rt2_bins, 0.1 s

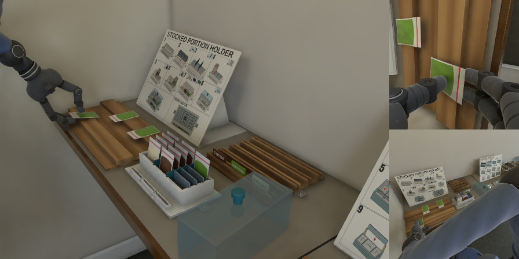R 562 323 40, 55 3 -83, -83 -5 -56, 21, tips 0 -23 176, 15 21 178, -15 21 178. Base. Camera 343 -853 518, 45 78 -44, 86 -50 -1

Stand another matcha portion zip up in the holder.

0 127 128 128 128 128 128 235 128 130 128 128 126 128 128 127 128 128 128 128
